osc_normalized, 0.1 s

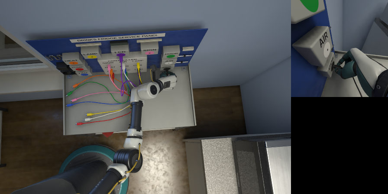R 472 -708 91, 58 -17 -79, -34 -94 -4, 0, tips 15 35 124, 16 57 126, 7 45 63, -10 43 56, -22 42 51. Base. Camera 185 -498 1270, 17 -5 -98, -30 -95 0

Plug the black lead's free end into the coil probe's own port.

[-0.011, -0.004, 0.000, 0.007, -0.002, 0.021, 1.00, 0.000, 0.000, 0.000, 0.000, 0.000, 0.000, 0.000, 0.000, 0.000, 0.000, 0.000, 0.000, 0.000, 0.000, 0.000, 0.000, 0.000, 0.000]
